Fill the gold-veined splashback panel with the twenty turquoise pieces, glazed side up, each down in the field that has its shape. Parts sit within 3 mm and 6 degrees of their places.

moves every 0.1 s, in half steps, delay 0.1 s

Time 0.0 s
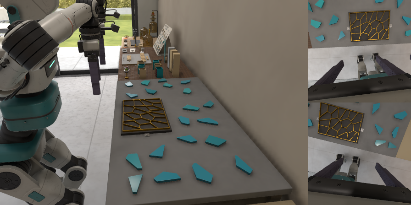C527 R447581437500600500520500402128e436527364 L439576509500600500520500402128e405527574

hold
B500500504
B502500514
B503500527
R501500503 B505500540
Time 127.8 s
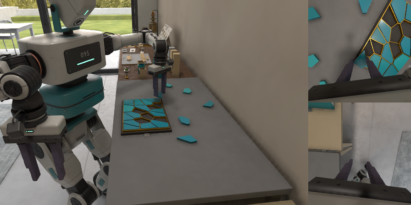C527 R430612355500600500400500498055e356558361 L509630522500600501431500428048e489563597

Re500502500 L496524451498478499500e531498462
L498522477
L501512494
L500506500
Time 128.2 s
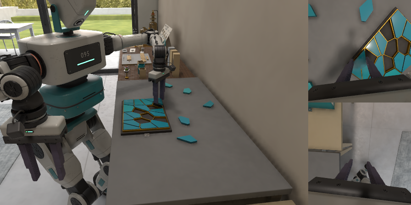C527 R430612355500600500400500498055e356558361 L508634513500600500442500419048e498563588

hold
hold
hold
L500502500500498500500
L500504500
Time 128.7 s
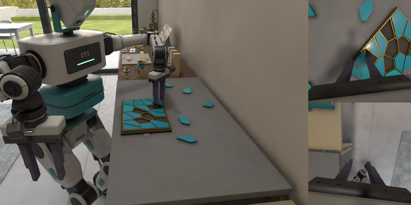C527 R430612355500600500400500498055e356558361 L508635513500600500442500419048e498563588

L500510500
L500512500
L500512500
L500508500500500500510
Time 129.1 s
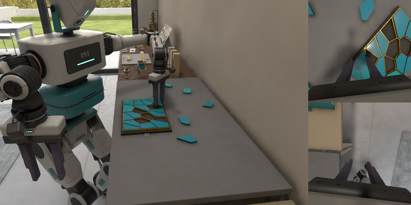C527 R430612355500600500400500498055e356558361 L508637513500600500442500418048e498564587

L500504500500500500508
hold
hold
hold
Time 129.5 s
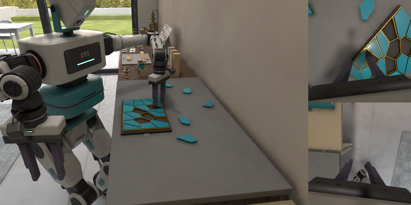C527 R430612355500600500400500498055e356558361 L508638513500600500442500418056e498564587

hold
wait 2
L500486500
L501474503500498500500
L504470518501488498500
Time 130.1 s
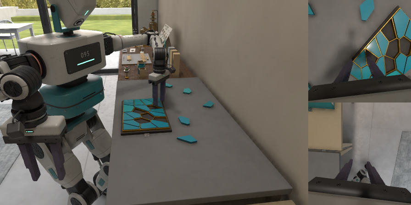C527 R430612355500600500400500498055e356558361 L508635513500600500443500418056e498563588

L509472540500472500525
L517484572500450500500
L523496597500432500500
L525500614500422500500
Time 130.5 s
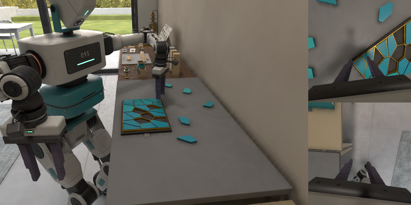C527 R430612355500600500400500498055e356558361 L510631525500600500468500405056e491563595

L528500622500416500500
L529502623500416500500
L529502623502416501500
Re498500499 L529500623502416501500e433508531
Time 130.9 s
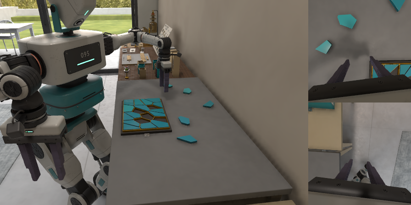C527 R430612355500600500400500498055e356558361 L517631552500600499532499405081e471564610

L528502622502416501500
L527508615503420499500
L524518607503426499500
L520524580501444498500
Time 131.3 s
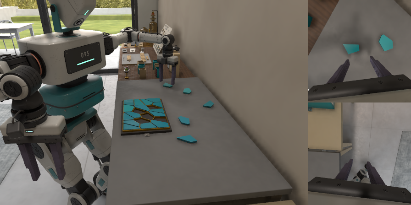C527 R430612355500600500400500498055e356558361 L523633581500600499586500448081e457565616

L512528551501466498500
L507518526503484499500
hold
hold
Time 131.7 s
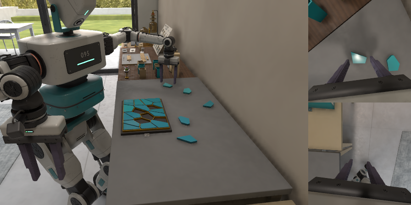C527 R430612355500600500400500498055e356558361 L525637588500600500593500464081e455565616

hold
L499510497
L499518497e498506499
L498520499
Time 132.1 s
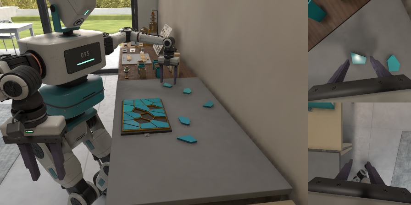C527 R430612355500600500400500498055e356558361 L525639588500600500593500463081e455565616

L500518500
L500514500
L500508500500500500460
L502504501500500500460
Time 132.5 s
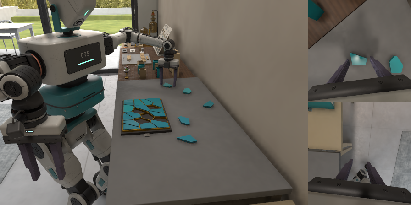C527 R430612355500600500400500498055e356558361 L525642588500600500593500463081e456565616

L502500501500500500460
L500500500
L500500500500500500460
L500500500500500500490
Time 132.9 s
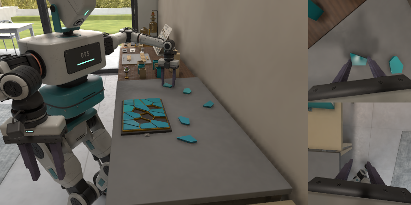C527 R430612355500600500400500498055e356558361 L525642588500600500593500463061e456565616

L500498500500500500490
L500484500500500500490
L499468497500502500500
L496450482500512500500
L493442461500526500500
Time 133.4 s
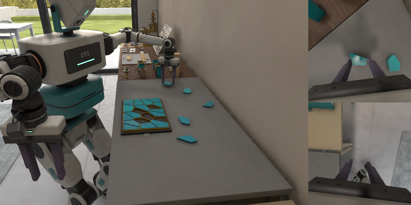C527 R430612355500600500400500498055e356558361 L525636587501600500591500459061e455565616

L489458429499546502500
L486480405499564502500
L483494388500574500500
L482500381500578500500
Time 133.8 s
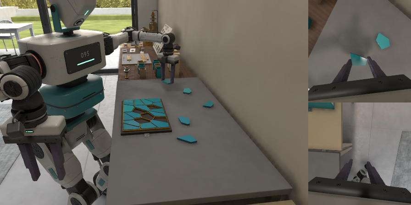C527 R430612355500600500400500498055e356558361 L522630570500600500570500429061e460564615

L481500378499580502500
L480500380499582502500
L480500380498582499500
Re499500502 L481500378498580499500e581494442
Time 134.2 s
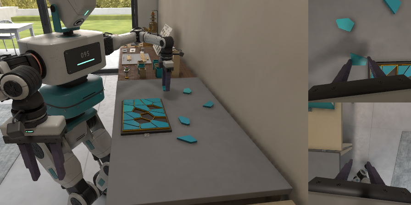C527 R430612355500600500400500498055e356558361 L518630540500600501506501400061e480564605

L483500379499580502500e586490429
L482498381499580502500e582490418
L480500380498580499500e576490408
L482500381498580499500e569496405
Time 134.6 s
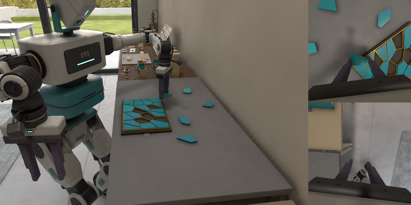C527 R430612355500600500400500498055e356559361 L513630513500600501446501416061e499562586

L483498379497580501500e561494394
L482500381497580501500e551496387
L482500385498576499500
L483504397498568499500
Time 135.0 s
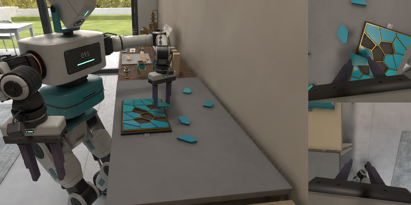C527 R430612355500600500400500498055e357559361 L509630487500600500408500462061e510561562

L488514422498552499500
L492524449498534499500
L497522476498516499500
L499514493
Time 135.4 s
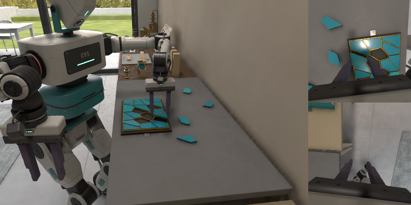C527 R430612355500600500400500498055e357559361 L507634474500600500401500489061e513563549

L500506500500500500500
L501502503
L501500503500500500500
hold
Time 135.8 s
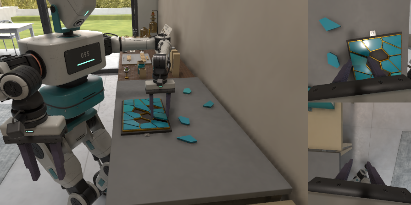C527 R430612355500600500400500498055e357559361 L507635474500600500401500490061e513564549

L500500500
L500502500
L500504500
L500508500
L500512500
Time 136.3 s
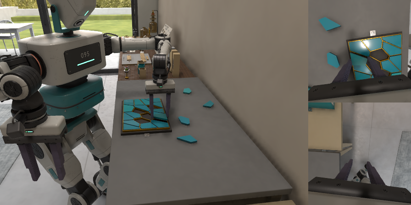C527 R430612355500600500400500498055e357559361 L507635474500600500401500490061e513564549

L500512500
L500508500500502500510
L500504500500502500508
L500502500500500500500
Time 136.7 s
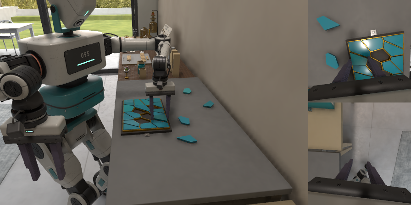C527 R430612355500600500400500498055e357559361 L507638474500600500400500490061e513565549

hold
hold
hold
L500486500
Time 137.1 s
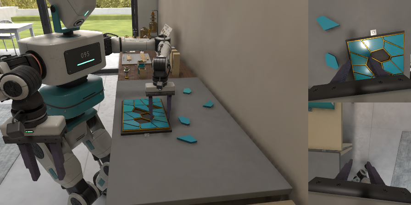C527 R430612355500600500400500498055e356559361 L507638474500600500400500490069e513565549

L504472502500498500500
L518468500500486500500
L537472498500468500500e500484500
L565484500500444500500e500488500
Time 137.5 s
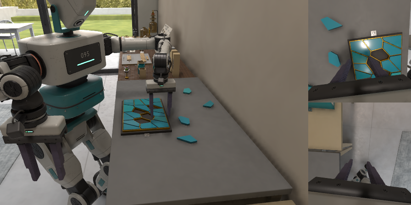C527 R430612355500600500400500498055e356558361 L510632474500600500402500482069e513562550

L589498501500426500500e500492496
L598510501500418500500
L597516500500420500500
L573526501500438500500
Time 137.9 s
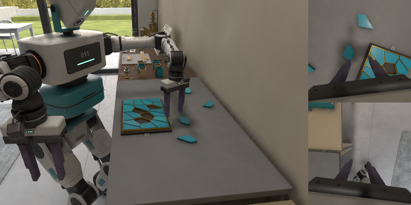C527 R430612355500600500400500498055e356559361 L529632474499600500427500432069e513563547

L547528499499458497500
L523518498499480497500
hold
hold
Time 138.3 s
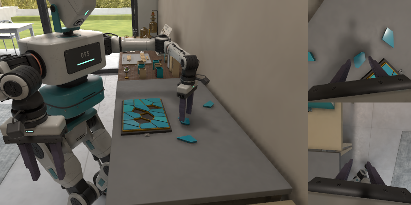C527 R430612355500600500400500498055e356558361 L538637474499600500447499415069e513565545

hold
L500510500
L500518500
L500522500
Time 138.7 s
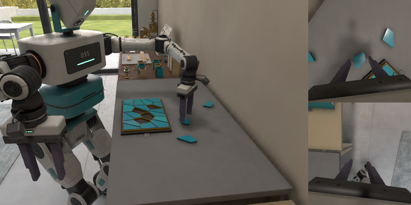C527 R430612355500600500400500498055e356558361 L538638474500600500447500415069e513566545

L500520500
L500514500
L500508500500500500460
L500504500500500500460
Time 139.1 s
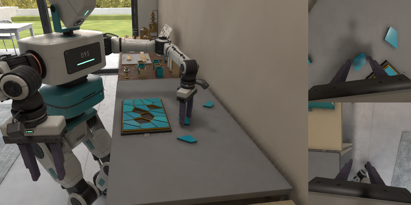C527 R430612355500600500400500498055e356558361 L538642474500600500447500415069e513567545

L500500500500500500460
hold
hold
L500500500500500500460
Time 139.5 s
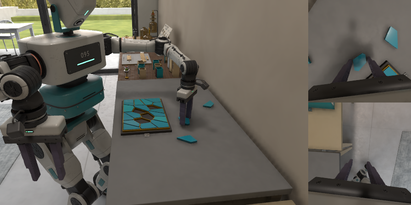C527 R430612355500600500400500498055e356558361 L538642474500600500447500415050e513567545

L500498500500500500490
L500484500500500500490
L498468499500502500490
L489450499501514498500
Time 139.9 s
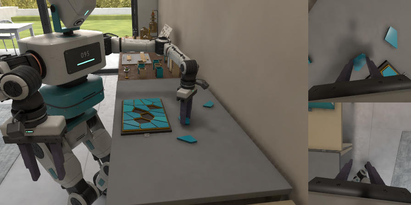C527 R430612355500600500400500498055e356558361 L538640474500600500447500415050e513566545

L476442499500530500500e499466506
L457456496500552500500
L441480497502572501500
L430494496502584501500
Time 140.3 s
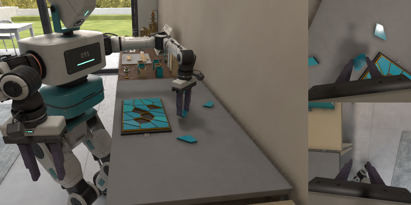C527 R430612355500600500400500498055e356559361 L533630474501600499428500430050e513561547

L427498494500590500500
L425500493500592500500e500498500
L424502495501592503500e500494496
L426502496501592503500
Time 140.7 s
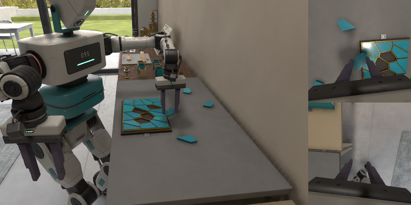C527 R430612355500600500400500498055e357559361 L515629473501600500400501500050e513561548

L427500494500590500500
L425498493500590500500
L426500496502592501500
L428502495502588501500e502500479
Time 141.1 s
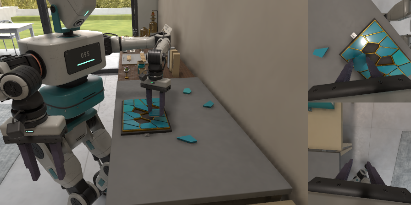C527 R430612355500600500400500498055e357559361 L498630472501600500424501565050e513562545

L436504494499578502500e500496478
L453516496499560502500
L470524498502538501500
L485522499500518500500
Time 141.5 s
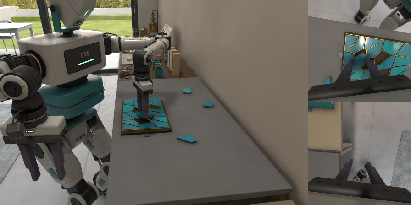C527 R430612355500600500400500498055e356559361 L486632471500600500468500595050e513563540

L496514500
L500506500
hold
hold
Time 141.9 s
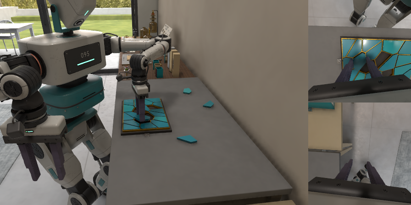C527 R430612355500600500400500498055e356559361 L485635471500600500472500596050e513564540

hold
L500502500500502500500
L500504500
L500510500
L500512500
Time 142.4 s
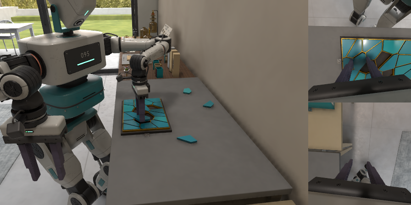C527 R430612355500600500400500498055e356559361 L485636471500600500473500596050e513564540

L500510500
L500508500500500500510
L500504500500500500508
hold
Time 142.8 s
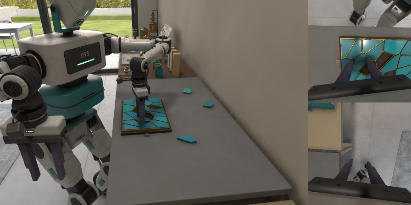C527 R430612355500600500400500498055e356559361 L485638471500600500473500596050e513565540

L500500500
hold
hold
hold
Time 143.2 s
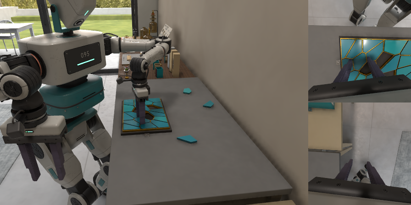C527 R430612355500600500400500498055e356559361 L485638471500600500473500596058e513565540

hold
L500486500
L504472497
L516470490
L533474479502500501507
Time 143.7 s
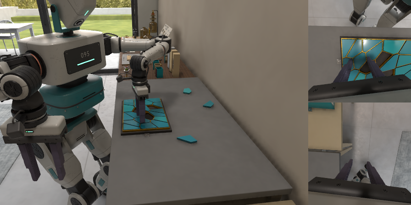C527 R430612355500600500400500498055e356559361 L485634470500600500473500596058e513563540

L558484460
L582496445
L595500436498502499500e497500458
L602500433e494494450
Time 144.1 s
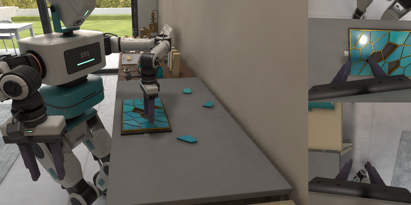C527 R430612355500600500400500498055e356559361 L497631462499600501473499596065e513563535

L604500432
L604502432
L598510435
L589518440499502497500
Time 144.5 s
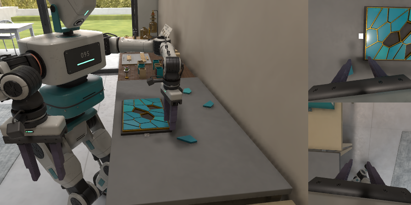C527 R430612355500600500400500498055e356559361 L522631446499600500474499596065e509564517

L568524454
L547528470
L526520484
hold
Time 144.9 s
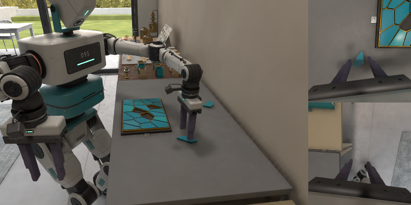C527 R430612355500600500400500498055e356559361 L535636437499600500474499597065e505566506

hold
hold
L502510501
L500518500
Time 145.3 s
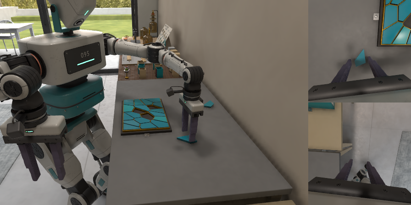C527 R430612355500600500400500498055e356559361 L536637437500600500475500597065e504567505

L500522500
L500520500
L500514500
L500508500500500500460
